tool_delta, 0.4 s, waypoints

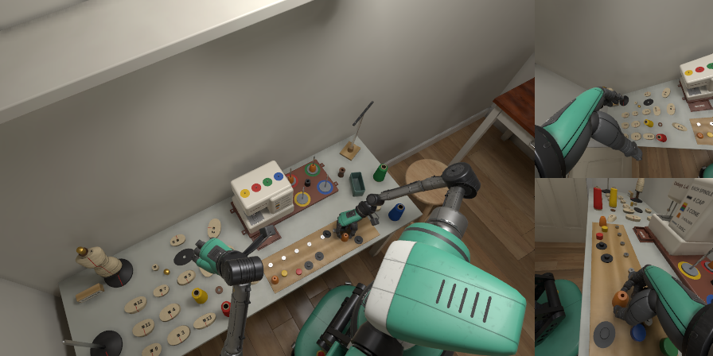R 284 1478 513, -1 91 -42, -100 0 3, 15, tips 15 25 124, 16 66 125, 6 44 71, -10 40 63, -21 40 57. L -145 890 249, 0 100 0, 79 0 -62, 96, tips 15 12 123, 21 -106 124, 4 -106 125, -13 -107 122, -28 -104 102. Base. Camera 1507, -3 88 48, 100 4 0

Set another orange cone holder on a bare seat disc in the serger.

R503524437494500513485t501519495i502484495m500500496r500500496l500500497 L500500500 B500500500
